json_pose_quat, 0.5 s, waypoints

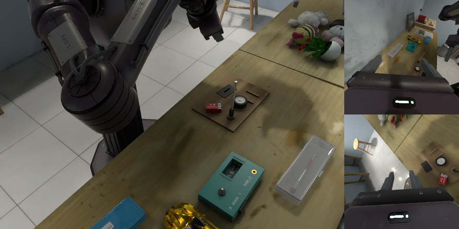R 291 90 215, -4 64 -77, 67 -55 -49, 42. L 502 251 269, 28 -88 -39, -94 -33 7, 110. Base. Camera 633 -543 619, -44 54 -72, 80 59 -5
{"right": {"position": [0.291, 0.090, 0.215], "rotation": [0.325, -0.874, -0.344, -0.107], "gripper": 0.042}, "left": {"position": [0.502, 0.251, 0.269], "rotation": [0.344, 0.692, -0.464, 0.434], "gripper": 0.110}, "base": [0.000, 0.000, 0.000]}

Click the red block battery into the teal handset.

{"right": {"position": [0.351, 0.003, 0.064], "rotation": [0.053, -0.942, -0.269, -0.192]}, "left": {"position": [0.502, 0.251, 0.270], "rotation": [0.343, 0.692, -0.464, 0.434]}}
